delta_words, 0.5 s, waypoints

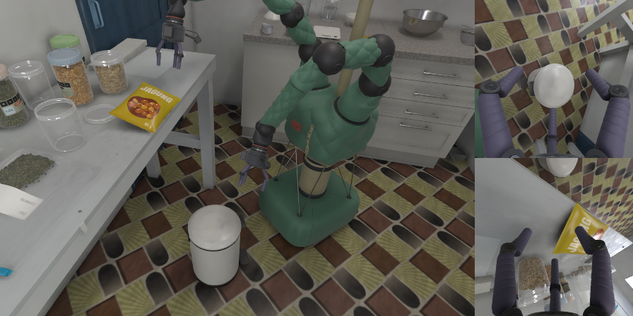R -245 473 1092, -14 91 -40, 78 -15 -61, 77. L 64 849 815, -26 79 -56, -64 -57 -52, 102. Camera 1485, 2 65 76, 100 -2 0

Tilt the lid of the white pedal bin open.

R left 35 down 16 near 28 tipnear 34 ccw 7 tipleft 14 close 1 L right 5 down 206 away 52 tipnear 25 cw 25 tipright 12
